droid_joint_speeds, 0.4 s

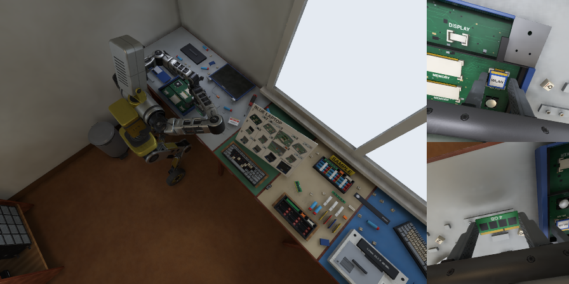R joints 110 49 -113 127 96 -76 -105, 340 -169 79, 0 1 -100, 0 100 1, 67. L joints 85 9 -93 89 85 -86 80, 412 -31 30, 0 0 -100, -1 -100 0, 36. Torso joints 294. Base. Camera -90 -823 1268, 26 32 -91, 74 -67 -2

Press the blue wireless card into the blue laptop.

[0.00, 0.00, 0.00, 0.00, 0.00, 0.00, 0.00, 0.49, 0.00, 0.00, 0.00, 0.02, 0.00, 0.00, 0.01, 1.00, 0.000, 0.000, 0.000, 0.000]
